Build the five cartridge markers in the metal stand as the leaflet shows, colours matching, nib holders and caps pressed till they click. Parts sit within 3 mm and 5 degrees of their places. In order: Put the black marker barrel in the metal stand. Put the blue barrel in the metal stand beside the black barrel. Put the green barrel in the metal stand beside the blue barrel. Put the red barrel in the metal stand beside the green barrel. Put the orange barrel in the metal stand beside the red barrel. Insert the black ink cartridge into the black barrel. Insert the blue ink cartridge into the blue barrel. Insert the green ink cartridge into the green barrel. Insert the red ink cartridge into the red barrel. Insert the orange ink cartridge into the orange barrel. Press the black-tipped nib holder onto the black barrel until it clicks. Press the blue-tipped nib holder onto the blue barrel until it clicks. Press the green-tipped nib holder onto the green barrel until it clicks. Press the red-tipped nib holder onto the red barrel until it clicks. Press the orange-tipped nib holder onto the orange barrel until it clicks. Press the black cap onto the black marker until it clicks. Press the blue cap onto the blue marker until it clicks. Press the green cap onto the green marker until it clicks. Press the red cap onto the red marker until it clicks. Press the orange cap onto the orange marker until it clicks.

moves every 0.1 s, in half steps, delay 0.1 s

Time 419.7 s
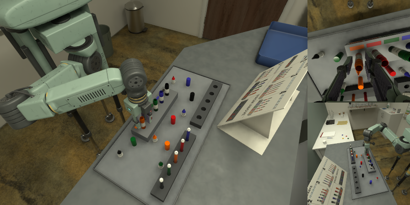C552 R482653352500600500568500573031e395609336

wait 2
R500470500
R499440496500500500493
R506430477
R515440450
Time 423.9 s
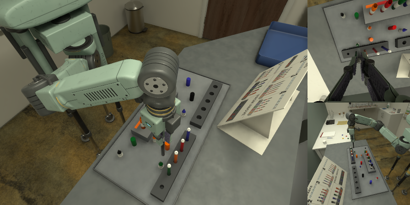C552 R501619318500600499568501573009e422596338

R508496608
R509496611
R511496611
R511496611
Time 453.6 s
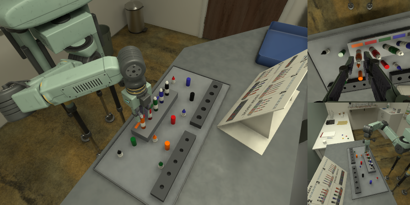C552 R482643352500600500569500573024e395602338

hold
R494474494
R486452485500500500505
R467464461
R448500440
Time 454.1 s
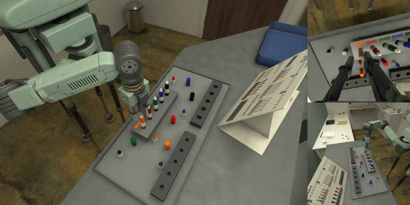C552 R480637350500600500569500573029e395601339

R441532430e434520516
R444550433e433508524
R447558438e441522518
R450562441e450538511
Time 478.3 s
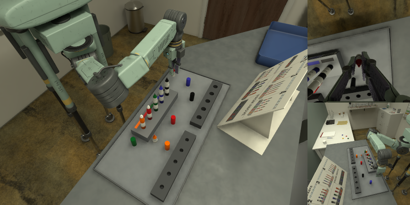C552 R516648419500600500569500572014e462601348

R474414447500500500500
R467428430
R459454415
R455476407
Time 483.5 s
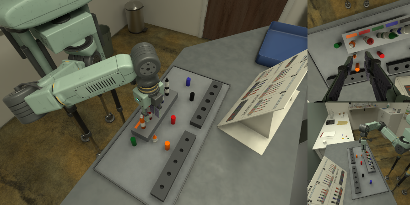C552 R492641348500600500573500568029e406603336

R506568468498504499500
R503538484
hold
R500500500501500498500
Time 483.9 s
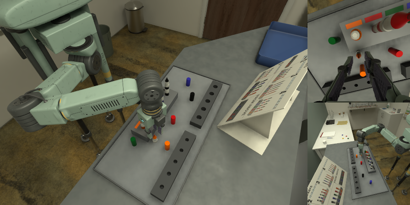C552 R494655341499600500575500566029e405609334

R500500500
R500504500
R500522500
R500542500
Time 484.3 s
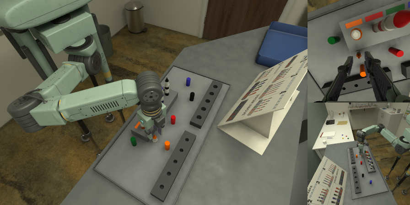C552 R493656341500600500575500566029e405610334

R500548500
R500540500500500500477
R500524500
hold
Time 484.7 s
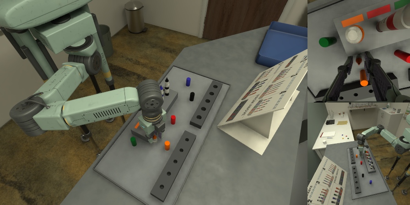C552 R493665341500600500575500566028e404614333

R500502500
hold
hold
R500476500
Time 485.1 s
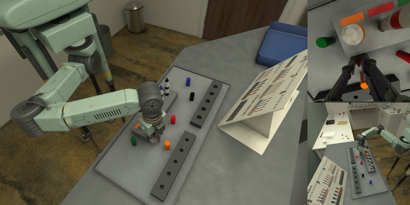C552 R494666341500600500575500566014e404615333

R499448502
R497424503
R494412506
R488410511
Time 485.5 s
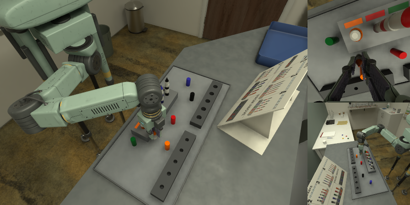C552 R493656341500600500575500566014e404610334

R481410519
R468424532
R457436540
R460466537
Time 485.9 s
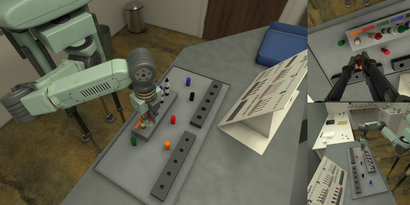C552 R489637345501600500575500567014e402602337

R469492530e473490510
R482506517
R494508506
hold
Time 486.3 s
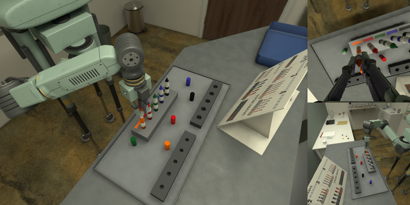C552 R482633352500600500575500566014e397599339

hold
hold
R500506500
R500512500499500502500
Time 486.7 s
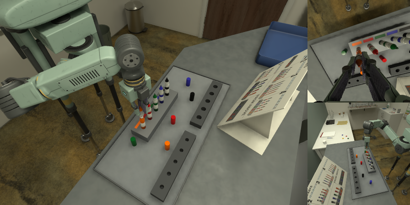C552 R482634352500600500575500566014e397599339

R500518500
R500522500
R500520500
R500516500
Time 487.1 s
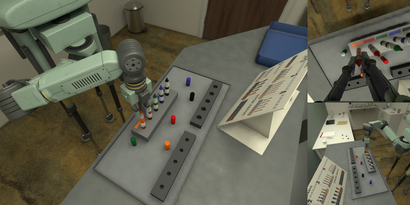C552 R482638352499600500575501566014e397601338

R500514500
R500514500
R500510500
hold
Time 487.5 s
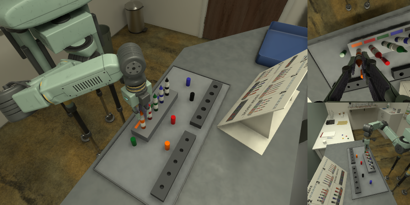C552 R482640352500600500575500566014e396602338

hold
R500520500
R500532500
R500528500
hold
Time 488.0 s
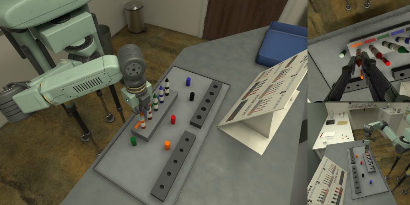C552 R482642352500600500575500566014e396603338

R500506500
R500498500500500500515
R500496500
R500494500
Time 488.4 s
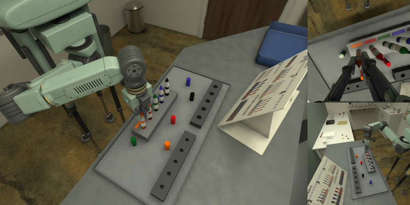C552 R482643352500600500575500566014e396604338

hold
hold
hold
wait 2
R500470500
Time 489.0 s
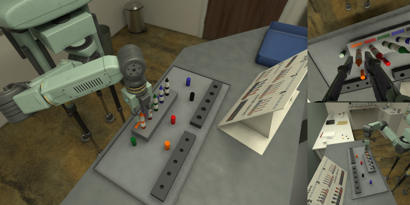C552 R482642352500600500575500566029e396603338

R505438504500500500504
R525432521
R551446538e558452509
R569486551e572462505
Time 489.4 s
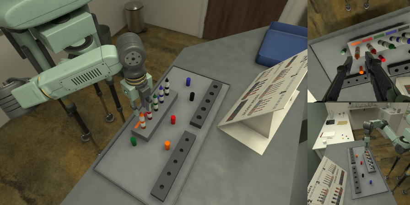C552 R484632353500600500575500566033e400598339

R578524558
R581542561
R583544561
R583542561e599526493
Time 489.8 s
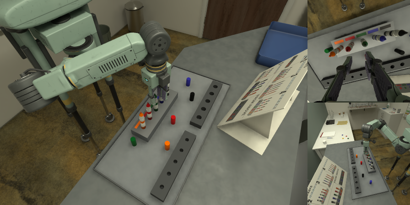C552 R500634365499600500575501567033e417593339

R584544564e602534496
R583546561
R583544561501500498500
R582544563
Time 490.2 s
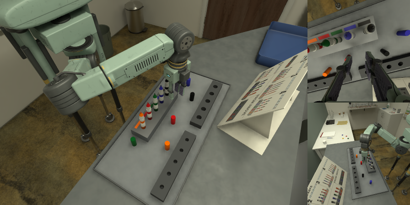C552 R520644380499600500575501566033e443597341

R579546560
R564546549
R545542534
R524526516
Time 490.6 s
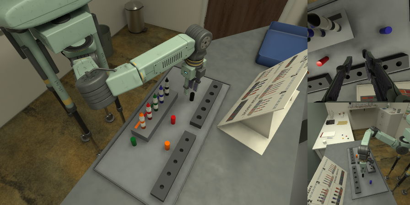C552 R533652391499600500575501567033e457600346

hold
hold
R500500500
R502506501
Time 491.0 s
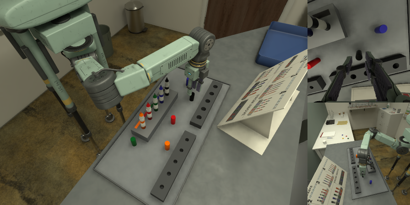C552 R536655393500600500575500566033e460601347

R500526500
R500546500
R500550500
R500540500500500500475
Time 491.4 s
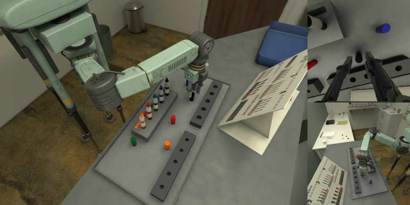C552 R537660393500600500575500566033e460604346

R500524500
R498512499
hold
hold
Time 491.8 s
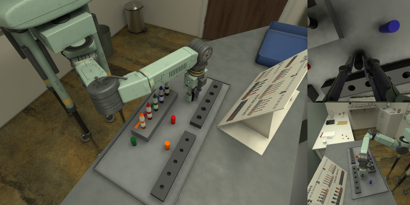C552 R537666393500600500575500566021e460606345

hold
hold
hold
R496474501
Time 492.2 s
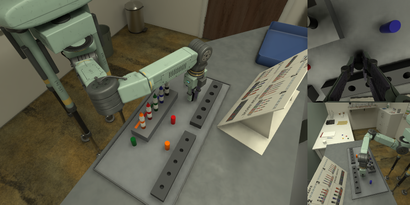C552 R536666393500600500575500566018e460607345

R489446501
R474426502
R459422503
R447420501
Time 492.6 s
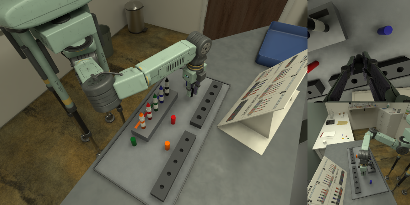C552 R534657393500600500575500566018e458602345

R442422504
R439424505e460478493
R439424505e467492491
R438424502e466490493
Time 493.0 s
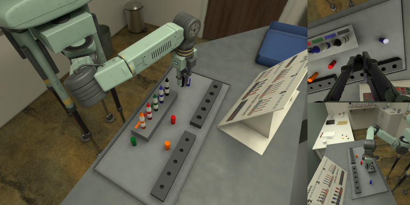C552 R522640394501600500575500566018e448595344

R440434503e463480498
R453466503
R468502502
R483514501
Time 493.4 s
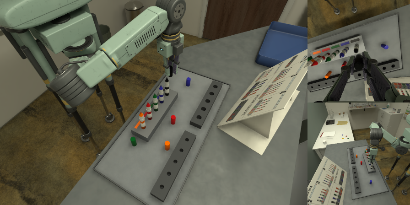C552 R510627394501600500575500567018e440592343

hold
hold
hold
R500514500
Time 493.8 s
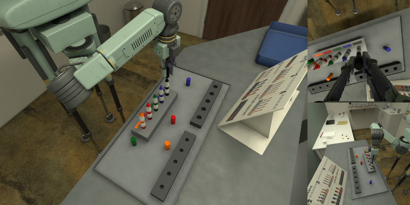C552 R508629395500600500575500566018e439593342

R500528500
R500538500
R500538500
R500534500
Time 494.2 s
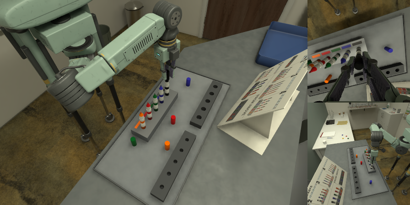C552 R508634395500600500575500566018e439595341

R500530500
R500524500
R500520500
R500516500
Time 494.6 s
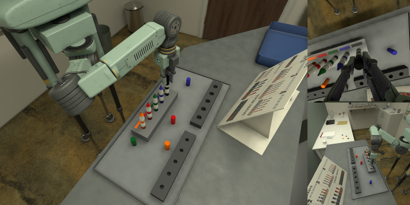C552 R508640395500600500575500566018e439598340

R500512500
R500506500
R500500500500500500516
R500498500
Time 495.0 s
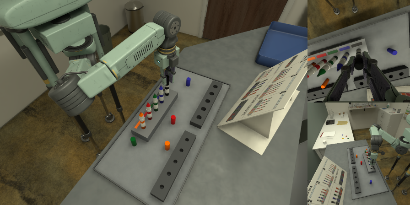C552 R508640395500600500575500566018e439598340

hold
R500498500
hold
hold
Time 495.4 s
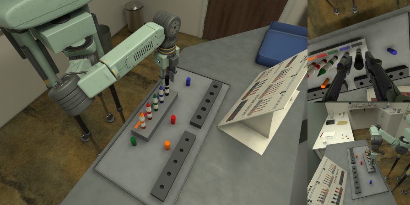C552 R508640395500600500575500566034e439598340

hold
hold
R500468500
R503438503
R516428514
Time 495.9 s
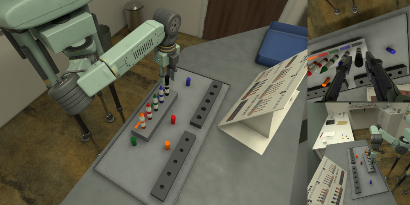C552 R508636395500600500575500566034e439597340

R533444528
R550496540
R562546548
R563574551e566512522
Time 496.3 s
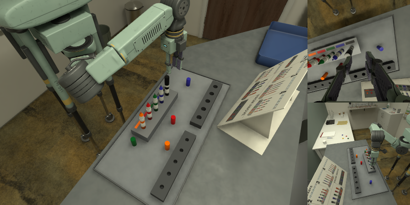C552 R516630401500600500575500566034e447592345

R563578551
R561576550
R561576550
R548570539
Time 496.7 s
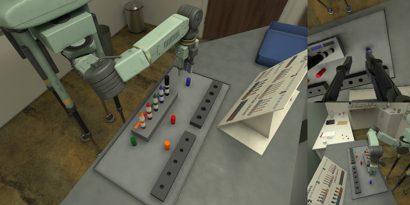C552 R529646412499600500575501566034e462595351

R533558528
R516534514
hold
hold
